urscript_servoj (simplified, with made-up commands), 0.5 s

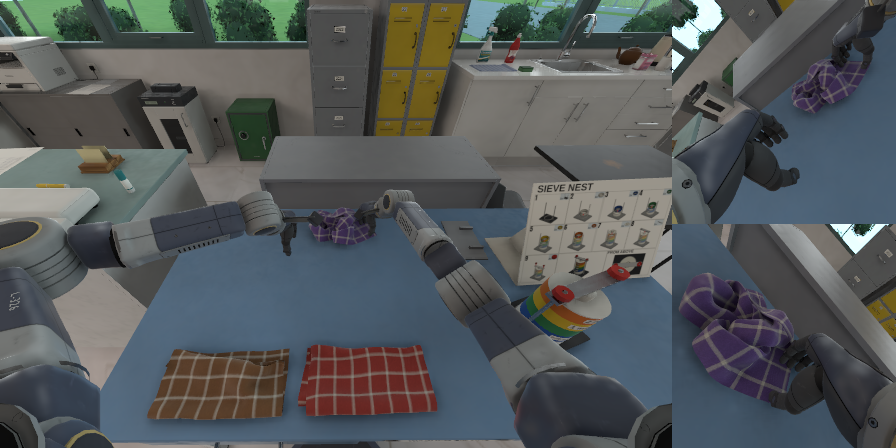R joints 4 63 -41 23 46 -43 -15, 741 -108 819, 3 2 -100, 93 37 4, 46, tips 15 16 124, 21 77 125, 4 78 126, -13 79 122, -28 80 109. L joints 36 87 -99 93 52 -64 68, 568 128 932, 0 0 -100, -100 0 0, 49, tips 14 -15 124, 21 -79 125, 4 -79 126, -12 -80 122, -27 -82 109. Torso joints 578. Base. Head 0 44. Camera 117 1 1443, 72 0 -70, 0 -100 0
right: servoj([0.0616, 1.1073, -0.7110, 0.4054, 0.8007, -0.7553, -0.2614])
right: rq_move(132)
right: set_thumb([0.015, 0.016, 0.124])
right: set_index([0.021, 0.077, 0.125])
right: set_middle([0.004, 0.078, 0.126])
right: set_ring([-0.013, 0.079, 0.122])
right: set_little([-0.028, 0.080, 0.109])
left: servoj([0.6361, 1.5156, -1.7269, 1.6315, 0.9053, -1.1132, 1.1872])
left: rq_move(124)
left: set_thumb([0.014, -0.015, 0.124])
left: set_index([0.021, -0.079, 0.125])
left: set_middle([0.004, -0.079, 0.126])
left: set_ring([-0.012, -0.080, 0.122])
left: set_little([-0.027, -0.082, 0.109])
set_torso([0.578])
set_base([0.000, 0.000, 0.0000])
set_head([0.0007, 0.7691])

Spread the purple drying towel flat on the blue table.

right: servoj([0.0436, 1.1119, -0.6988, 0.3567, 0.8151, -0.7265, -0.2905])
right: rq_move(131)
right: set_thumb([0.015, 0.017, 0.124])
right: set_index([0.021, 0.076, 0.125])
right: set_middle([0.004, 0.077, 0.125])
left: servoj([0.6340, 1.5147, -1.7271, 1.6265, 0.9068, -1.1117, 1.1845])
left: set_thumb([0.015, -0.015, 0.124])
left: set_ring([-0.012, -0.079, 0.122])
set_base([0.000, 0.000, -0.0001])
